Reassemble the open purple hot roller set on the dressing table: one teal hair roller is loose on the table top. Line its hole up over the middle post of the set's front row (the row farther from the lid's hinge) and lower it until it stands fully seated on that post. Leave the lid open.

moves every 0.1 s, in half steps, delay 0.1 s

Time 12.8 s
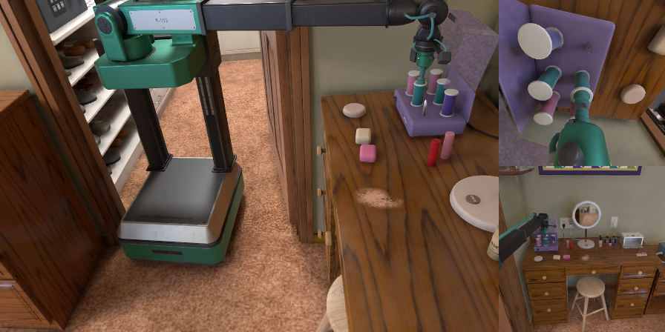C537 R604624489500600500405500469000e581576499

hold
hold
hold
hold
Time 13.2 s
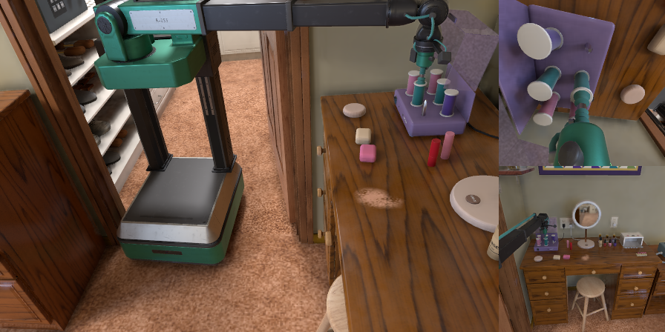C537 R604624489500600500405499469040e581576499

hold
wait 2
R500494500
R500484500
R492468502
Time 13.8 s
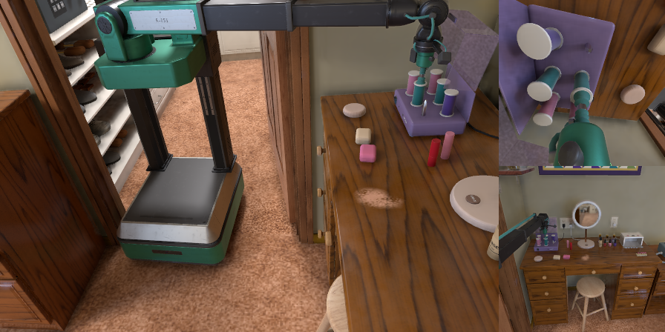C537 R604623489500600500405499469040e581575499

R477446501
R452440503
R424450508
R406458510
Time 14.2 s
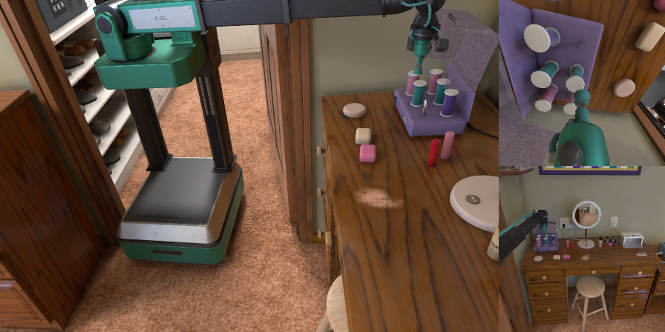C537 R598613490500600500405499469040e572565500

R403464511
R421472509
R445480506
R470490501
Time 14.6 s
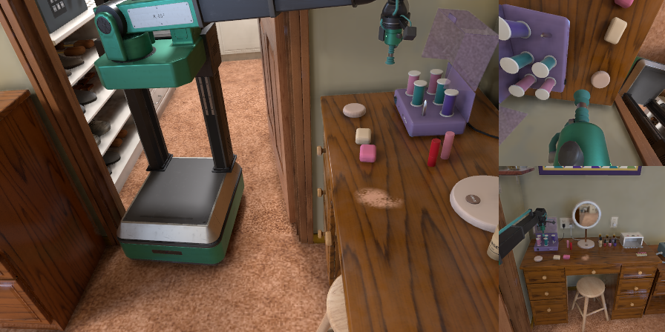C537 R580606492500600500405500469040e556560503

R487496501
hold
hold
hold
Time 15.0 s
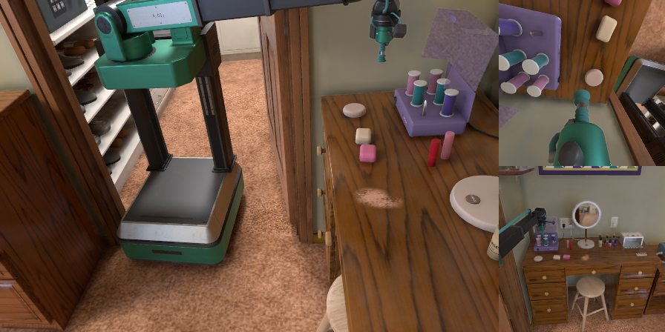C537 R577605492500600500405499469040e555560503

hold
hold
hold
hold
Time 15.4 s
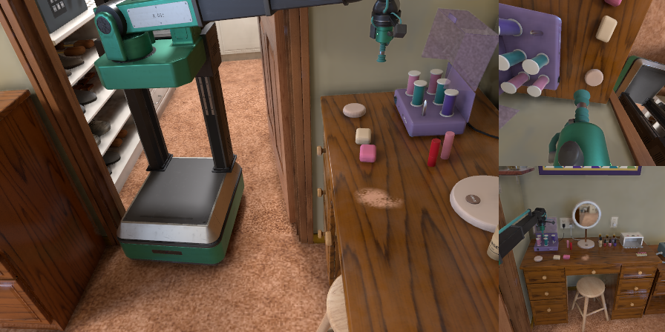C537 R577605492500600500405499469040e555560503

hold
hold
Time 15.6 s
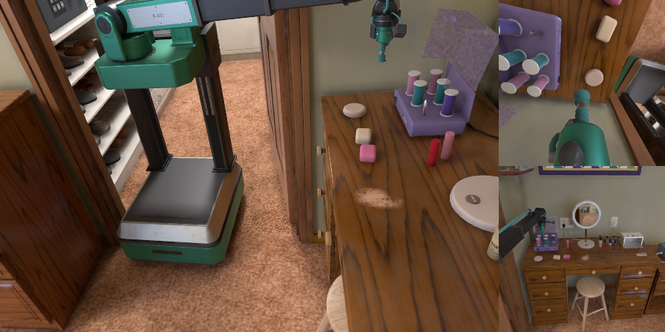C537 R577605492500600500405499469040e555560503

hold
hold
hold
hold
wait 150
done
